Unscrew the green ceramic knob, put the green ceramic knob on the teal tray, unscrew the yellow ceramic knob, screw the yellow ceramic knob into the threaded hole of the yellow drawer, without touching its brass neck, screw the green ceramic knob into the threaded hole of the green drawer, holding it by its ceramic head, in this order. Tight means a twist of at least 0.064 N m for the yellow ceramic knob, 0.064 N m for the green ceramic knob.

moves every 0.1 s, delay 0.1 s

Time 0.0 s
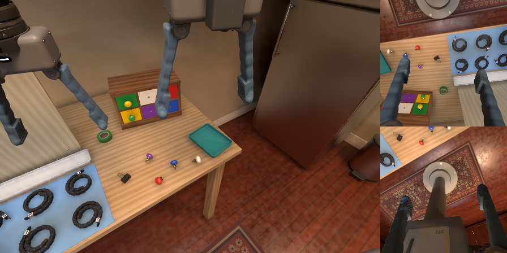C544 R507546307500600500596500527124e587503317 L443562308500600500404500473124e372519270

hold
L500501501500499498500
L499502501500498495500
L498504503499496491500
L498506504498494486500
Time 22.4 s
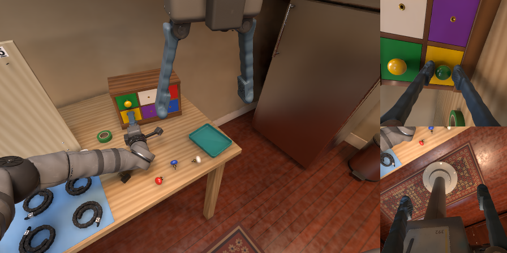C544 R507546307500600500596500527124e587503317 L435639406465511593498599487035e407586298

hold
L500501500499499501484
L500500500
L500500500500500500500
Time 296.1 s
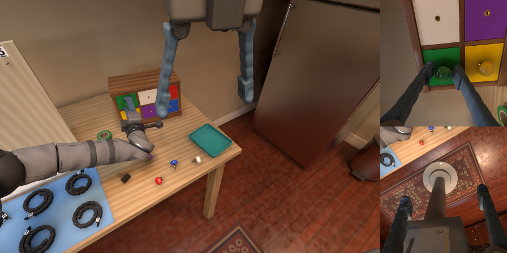C544 R507546307500600500596500527124e587503317 L435619406463500593485599494035e402581298

L500500499524500439500e495527485
L500500499524500439500e497528484
L500500500524500439500e499528484
L500500500524500439500e501528484
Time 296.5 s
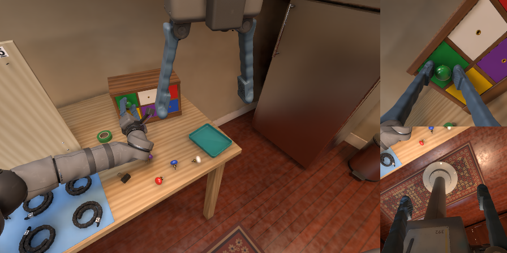C544 R507546307500600500596500527124e587503317 L435619406463502593558578522035e400591292

L500500500524500438500e503527484
L500500500524500439500e504527484
L500500500524500439500e506527484
L501500500524500439500e508527484
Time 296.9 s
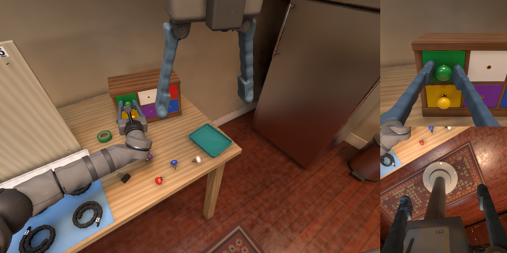C544 R507546307500600500596500527124e587503317 L435619406465502594593497535035e402604285

L500500499524500438500e510526484
L500500499524500439500e512526484
L500500499524500439500e514525484
L501500500524500439500e517524485
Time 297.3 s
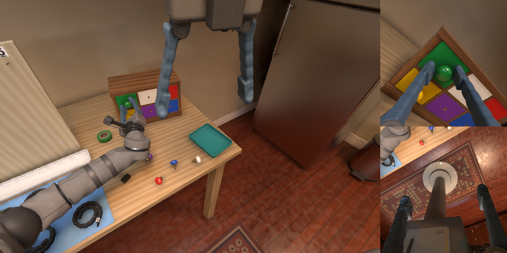C544 R507546307500600500596500527124e587503317 L435619406466502594568431526035e404611281

L500500500524500438500e519523485
L499500500524500438500e521523485
L500500499524500438500e523522486
L500500499523499439500e524520486
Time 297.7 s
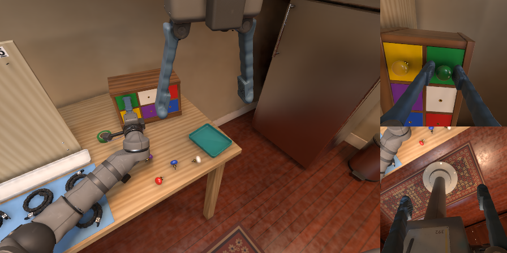C544 R507546307500600500596500527124e587503317 L435619406466500594488401496035e413621274

L500500500523500439500e526519487
L500500500522500442500e526516488
L500500500516500460500
L500500499
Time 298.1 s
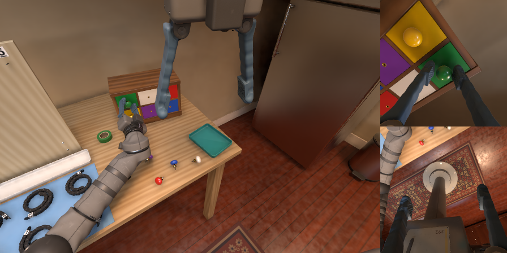C544 R507546307500600500596500527124e587503317 L435619406466499594428436474035e422627270

hold
L500500500500500499484
L500500500500500500500
hold
hold
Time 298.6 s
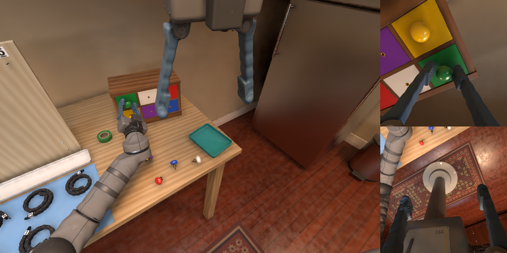C544 R507546307500600500596500527124e587503317 L435619406466499594425440472035e422628269

hold
hold
hold
L500500500500500500493
